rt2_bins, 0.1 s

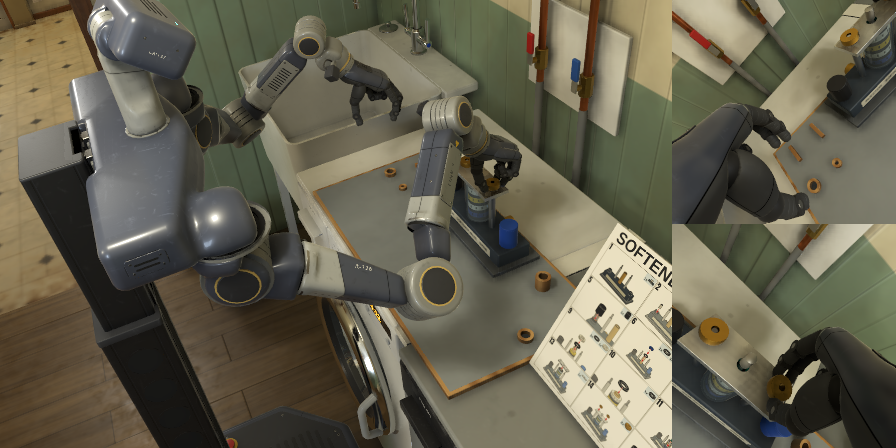R 613 -45 1025, 0 0 -100, 99 17 0, 23, tips 15 29 123, 24 66 125, 6 67 125, -9 40 64, -21 39 58. L 505 253 1065, 0 0 -100, -97 26 0, 60, tips 15 -9 124, 24 -84 125, 7 -85 126, -10 -40 66, -21 -40 59. Base. Camera 44 -940 1839, 20 74 -64, 92 -37 -15

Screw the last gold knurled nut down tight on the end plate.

0 128 128 128 128 128 85 235 128 128 128 128 128 128 128 128 128 128 128 127 128 128 127 128 128 128 128 128 128 95 128 128 128 128 128 128 128 128 128 128 128 128 128 128 128 128 128 128
